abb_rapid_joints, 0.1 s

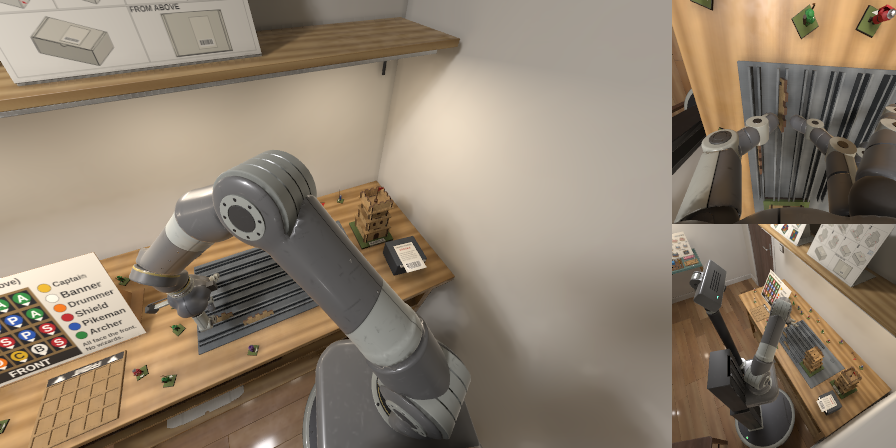R joints -47 42 23 98 -35 53 47, 314 513 903, 0 -1 -100, 95 32 0, 15, tips 0 -20 176, 30 124 157, 0 18 178, -30 119 162. Torso joints 781. Base. Camera 17 151 1646, 64 -6 -77, -8 -100 0
MoveAbsJ [-46.7,41.7,22.8,97.5,-35.4,53.0,47.0], vmax, fine, tool0;
g_MoveTo 14.7;
Set_thumb [0.0,-19.8,175.5];
Set_index [30.3,124.5,157.2];
Set_middle [0.0,18.2,177.9];
Set_ring [-30.3,118.8,162.2];
Set_torso [780.9];
Set_base [0.0,0.0,0.0];

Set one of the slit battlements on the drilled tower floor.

MoveAbsJ [-47.0,42.6,22.4,97.8,-35.3,51.0,48.0], vmax, fine, tool0;
g_MoveTo 15.1;
Set_thumb [0.0,-19.7,175.5];
Set_index [30.3,124.4,157.4];
Set_middle [0.0,18.3,177.8];
Set_ring [-30.3,122.4,158.7];
Set_base [0.1,0.0,0.0];
